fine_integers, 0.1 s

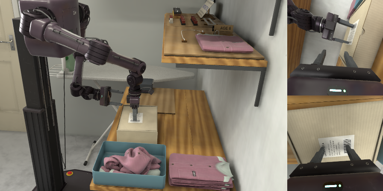R 462 14 97, 2 0 -100, 17 -99 0, 72. L 355 93 149, 100 -9 -1, -3 -19 -98, 60. Base. Camera 776 -1262 798, -19 89 -41, 98 22 2
46239,1440,9736,-31277,-2716,-314,7212,35472,9316,14928,-13234,11912,-14140,5989,0,0,0

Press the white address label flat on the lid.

46217,1111,11850,-31272,-2721,-306,7212,35462,9330,14957,-13231,11910,-14140,5989,0,-10,2
